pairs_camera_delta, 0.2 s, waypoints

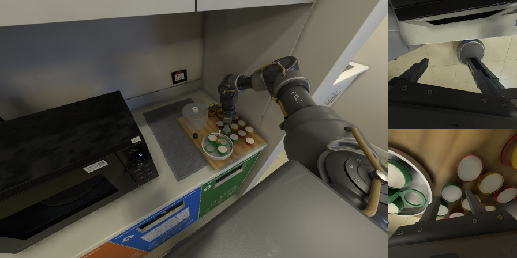R 205 -10 859, 12 72 69, 26 -69 67, 62. L -439 188 194, 0 69 72, 98 -15 14, 110. Base. Head -32 46. Camera 1583, 0 -69 -72

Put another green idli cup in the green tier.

R: position x=+0 y=+9 z=+10 | L: position x=+0 y=+0 z=+0 | base forward=+0 left=+0 turn_left=+0.0
